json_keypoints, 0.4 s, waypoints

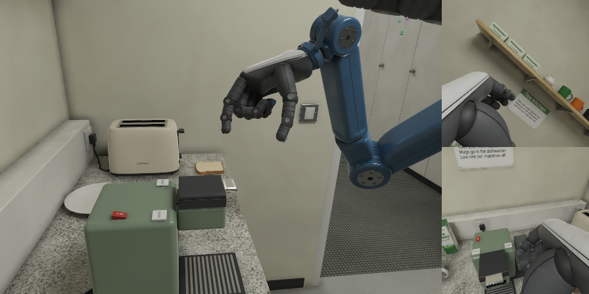R 677 -320 348, 28 50 -82, 87 -50 -1, 65, tips 21 8 177, 21 126 178, 9 62 106, -14 57 93, -30 55 85. L 654 26 598, 47 -88 -6, -86 -44 -27, 136, tips 21 15 175, 30 -148 177, 6 -149 178, -18 -150 173, -40 -147 146. Camera 829 288 538, -13 -93 -35, -99 13 2
{"right": {"points": [643.4, -379.9, 445.9, 640.4, -298.4, 348.2, 714.1, -340.7, 347.6], "thumb": [21.3, 7.6, 176.7], "index": [20.9, 126.0, 178.0], "middle": [8.5, 61.8, 105.7], "ring": [-14.1, 57.0, 93.4], "little": [-30.3, 55.2, 84.6]}, "left": {"points": [598.3, 132.0, 605.2, 587.3, -7.9, 576.9, 721.4, 60.3, 619.3], "thumb": [21.3, 15.4, 175.3], "index": [29.9, -148.4, 177.0], "middle": [5.6, -149.0, 177.9], "ring": [-17.8, -149.9, 172.6], "little": [-39.9, -147.1, 145.8]}}

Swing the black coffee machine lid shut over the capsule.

{"right": {"points": [637.0, -415.0, 462.7, 628.0, -330.9, 364.5, 712.9, -379.8, 363.7], "thumb": [21.2, -1.7, 176.7], "index": [20.9, 134.4, 178.0], "middle": [8.5, 61.9, 105.0], "ring": [-14.2, 57.2, 92.8], "little": [-29.8, 55.1, 84.5]}, "left": {"points": [598.5, 130.9, 605.1, 587.6, -9.1, 576.8, 721.6, 59.2, 619.2]}}
